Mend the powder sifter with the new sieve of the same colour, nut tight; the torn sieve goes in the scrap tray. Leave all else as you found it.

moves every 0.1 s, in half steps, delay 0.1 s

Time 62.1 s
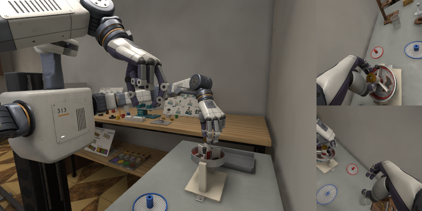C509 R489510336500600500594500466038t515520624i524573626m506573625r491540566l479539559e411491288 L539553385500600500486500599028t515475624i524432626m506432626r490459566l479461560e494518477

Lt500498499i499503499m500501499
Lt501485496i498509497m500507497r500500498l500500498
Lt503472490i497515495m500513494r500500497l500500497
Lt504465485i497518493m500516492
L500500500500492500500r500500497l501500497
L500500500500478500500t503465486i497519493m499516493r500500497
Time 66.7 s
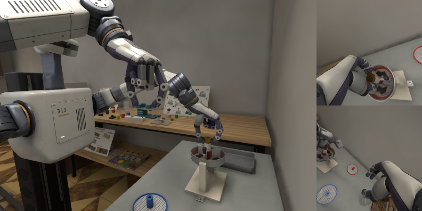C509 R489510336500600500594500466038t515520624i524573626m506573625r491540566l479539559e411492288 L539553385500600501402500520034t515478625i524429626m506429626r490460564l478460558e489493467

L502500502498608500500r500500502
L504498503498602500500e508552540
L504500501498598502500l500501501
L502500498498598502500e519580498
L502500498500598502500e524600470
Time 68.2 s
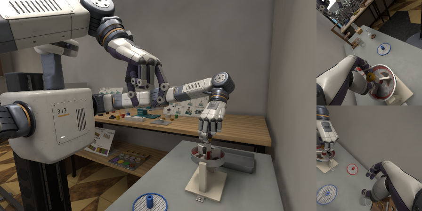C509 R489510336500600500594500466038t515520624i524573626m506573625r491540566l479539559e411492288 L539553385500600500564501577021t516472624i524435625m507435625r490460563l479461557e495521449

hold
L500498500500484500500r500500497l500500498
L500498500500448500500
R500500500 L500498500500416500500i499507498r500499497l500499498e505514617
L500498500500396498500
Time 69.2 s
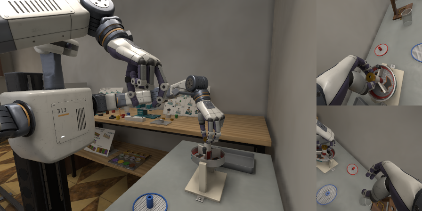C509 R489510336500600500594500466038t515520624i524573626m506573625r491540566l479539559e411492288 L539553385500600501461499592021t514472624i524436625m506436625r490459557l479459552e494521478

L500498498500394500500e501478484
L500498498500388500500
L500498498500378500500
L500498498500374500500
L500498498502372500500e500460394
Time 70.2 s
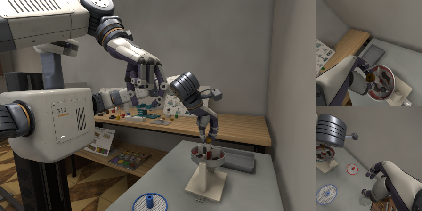C509 R489510336500600500594500466038t515520624i524573626m506573625r491540566l479539559e411491288 L539553385500600499430499429021t514472624i524436625m506436625r490457556l478458551e493506448

L500498500502404500500e464494395
L500500500502418502500t504484495e460502401
L500498500500462502500t502492498i499503499m500503499e474486446
L500496498500524502500t500501500i500499500m500499500
L500498500500576502500t500503500i500498500m500498500
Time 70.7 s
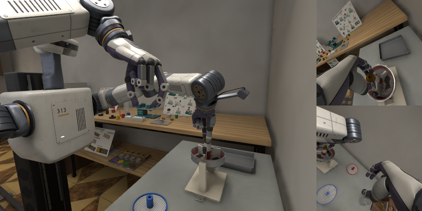C509 R489510336500600500594500466038t515520624i524573626m506573625r491540566l479539559e411491288 L539553385501600500482500402022t514472624i524435625m506435625r490457556l478458551e485503425

L500498502500604502500t500505500i500496500m500496500
L498500500500618502500i500496500
L498500500500626502500
L498500500500626502500i500498500m500498500r500501502l500501501e510482624
L498500502500628502500t501500500r500500504l501503503
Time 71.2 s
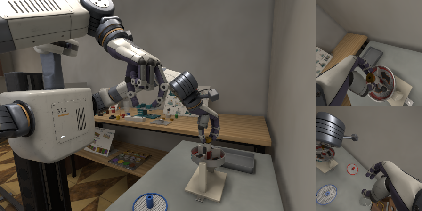C509 R489510336500600500594500466038t515520624i524573626m506573625r491540566l479539559e411492288 L539553385500600500412500453031t514477624i524431625m506431625r490457556l478458551e488493448

L498500502500626502500r500501504l500501504e505512619
L498500500498624502500i500499500r500503504l500501503
L500500500498618500500r500502504l500499504
L500502500498610500500r500502504l501501504e507548571
L502502502498602500500r500500502l501501504
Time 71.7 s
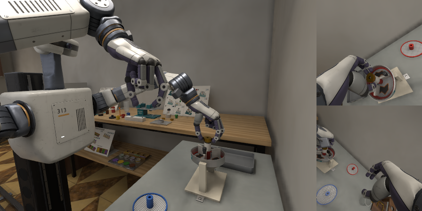C509 R489510336500600500594500466038t515520624i524573626m506573625r491540566l479539559e411492288 L538552385500600501413500550033t514477624i524429625m506429625r490460563l478460556e490496474

L502500500498598502500r500500502
L502500500500598502500e519580506
L502502498500598502500r500500502e524596480
L502502500500604502500e526606450
L502504500500612502500
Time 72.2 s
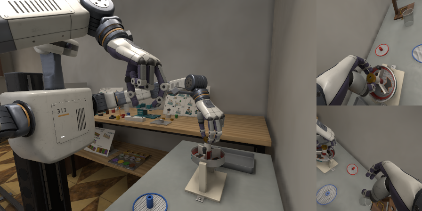C509 R489510336500600500594500466038t515520624i524573626m506573625r491540566l479539559e411492288 L538552385500600501476499597033t514477624i524429625m506429625r490460566l479461559e493512479

L500504500500614502500t501496500i500504500m501505500
L500502500500612500500
L498500498500600500500i500504500m500505500
L498500498500566500500t500497500i500504500m500505500
Lt500502500i500504500m500501500
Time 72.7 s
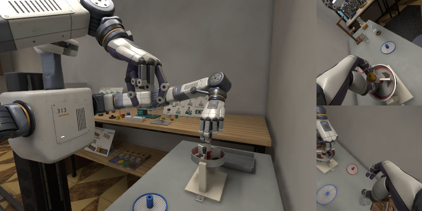C509 R489510336500600500594500466038t515520624i524573626m506573625r491540566l479539559e411491288 L539553385500600499559501581025t515474624i524433625m506434625r490460566l479461559e496521456

L500498502502506500500t499500500i499500500m500501500
Lt500493498i499502499m500502498r500499499l500500499
Lt501486497i499505498m500506497r500500497l500500497
Lt501486496i499506498m500507497l501500497
L500498500500480498500t501487497i499506499r500500497
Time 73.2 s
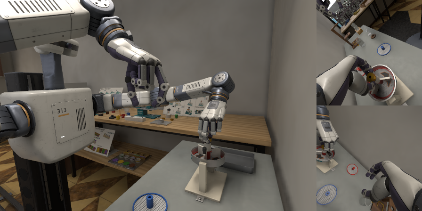C509 R489510336500600500594500466038t515520624i524573626m506573625r491540566l479539559e411492288 L539553385500600500564501577022t515473624i524435625m507436625r490460564l479461558e495520449

L500498500500444498500t501487497m499507498r500500497l501499497
L500498502500414500500t501486497i499507499r500500497
L500498502500396500500t501486496i499507498r500500497e499506618
L500498500498390500500t501485496i499508498m500508497r500500497l500500498
L500498500498388500500l500500498
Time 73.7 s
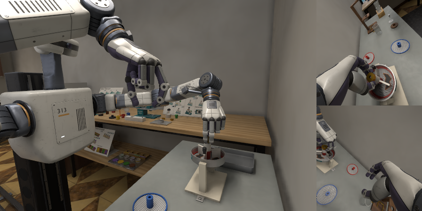C509 R489510336500600500594500466038t515520624i524573626m506573625r491540566l479539559e411492288 L539553385500600501513499599021t515472624i523435625m506436625r491460560l479460554e496523467

L498500500498390500500r500499497
L498500498498394500500e489456535
L498500498498394500500l500499499e494462511
L500500500500392500500r499499499e501478484
L500500498500386500500
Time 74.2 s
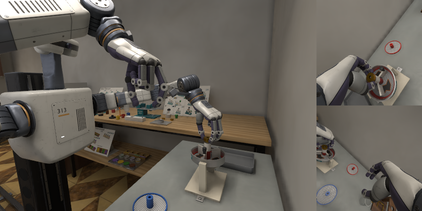C509 R489510336500600500594500466038t515520624i524573626m506573625r491540566l479539559e411492288 L539553385500600500431500573021t514472624i524435625m506436625r491459557l479460552e493516480

L500500498500378500500
L500498498502372500500t503485496r500498499l500499499e506468409
L500500498502370500500e501462390
L500498498502370500500
L500500498502372500500e488472373
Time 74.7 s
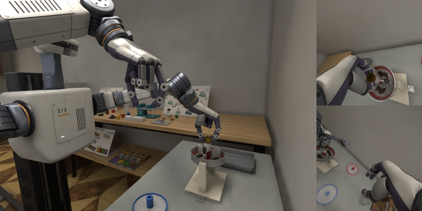C509 R489510336500600500594500466038t515520624i524573626m506573625r491540566l479539559e411491288 L539553385500600499402500481021t514472624i524436625m506436625r490457556l478458551e495510465

L500500498504372503500e473460368
L500500498504376501500e461454366
L500498498504388501500e459474378
L500498498502406500500e464496395
L500500500502420502500t504486496i499506498m500507497e460504404
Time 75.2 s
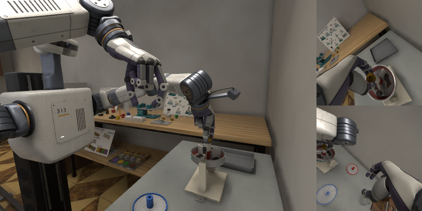C509 R489510336500600500594500466038t515520624i524573626m506573625r491540566l479539559e411492288 L539553385500600500461500408021t514472624i523436625m506436625r490457556l478458551e489503436

L500500500500468500500t502494499i500503499m500503499
L500498498500530500500t500501500i500499500m500499500
L500498498500580502500t500503500i500497500m500498500
L500498500500606502500t500505500i500496500m500496500e513444598
L500500500500620502500i500495500m500496500
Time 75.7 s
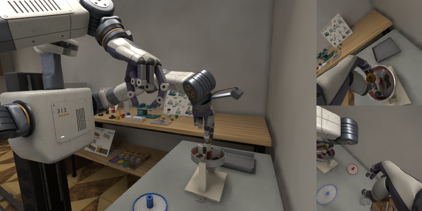C509 R489510336500600500594500466038t515520624i524573626m506573625r491540566l479539559e411492288 L539553385500600500454500411026t514475624i524434625m506434625r490457556l478458551e486498432

L498498500500626500500i500497500
L496500499500628500500i500498500m500498500r500502502l500501502e510482624
L498500502500628500500t501500500r500501504l500501503
L500500502500626502500m500499500r500503505l501502506e505512617
L500500500500622502500r500501506l500501504
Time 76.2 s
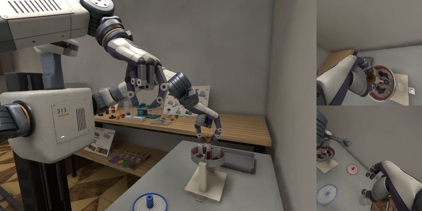C509 R489510336500600500594500466038t515520624i524573626m506573625r491540566l479539559e411492288 L539553385500600501400500495033t514477624i524430625m506430625r490458559l478459553e489491460

L500500500498618500500r500500504
L500500500498608500500r500500504l500500502
L502500502498602500500
L504500501498598502500
L504502501500598502500r500500501l500500502e518576503
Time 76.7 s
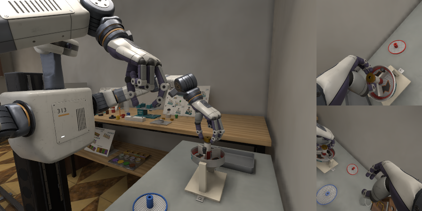C509 R489510336500600500594500466038t515520624i524573626m506573625r491540566l479539559e411492288 L538552385501600501435500576033t515477624i524429625m506429625r490460565l478460558e490502479

L502500498500598502500e523592478
L500502500500604500500e524602450
L502502500500612500500i500501500m500501500l501501501
L500504500500616502500t500496500i500504500m500505500
L500500498500610502500
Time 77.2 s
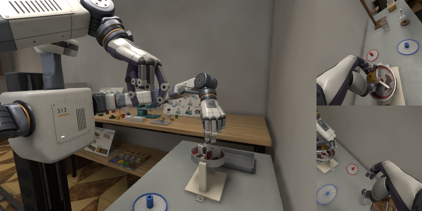C509 R489510336500600500594500466038t515520624i524573626m506573625r491540566l479539559e411492288 L539552385500600500515500599032t515477624i524430625m506430625r490460566l479461560e495521472

L498500498500596500500t500496500i500505500m500505500
L498500500500562500500t500496500i500505500m500504500
Lt501500500i500501500m500501500
Lt501493498i499502499m500503498r500500499l500499499
Lt501486496i499504498m500505497r500500497l500500497
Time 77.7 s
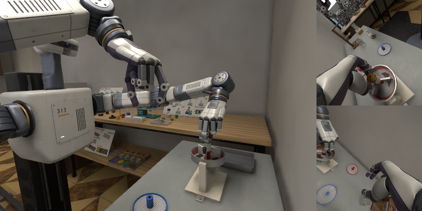C509 R489510336500600500594500466038t515520624i524573626m506573625r491540566l479539559e411491288 L539552385499600499564501576025t515474624i524434626m506436626r490460566l479461560e495520449

Lt501483496i499507498m500507497l501500497
L500498500502476498500t502485496r500500497l501500497
L500498500502440498500t502485496i499508498m500508497r500500497l501499497
L500498502500410500500
L500498502498396500500r500500497l500500498e499504620
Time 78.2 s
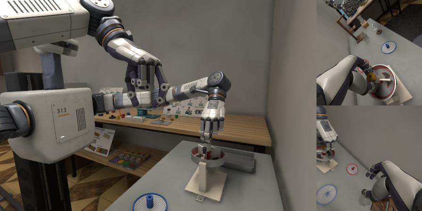C509 R489510336500600500594500466038t515520624i524573626m506573625r491540566l479539559e411492288 L539553385500600501544499590022t515472624i524435625m507436625r490460561l479460555e496522456

L498498500498390500500r500500497l500500498
L498498500498388500500
L498498500498390500500r499499498l500499498
L498498500498394500500
L498498498500394500500
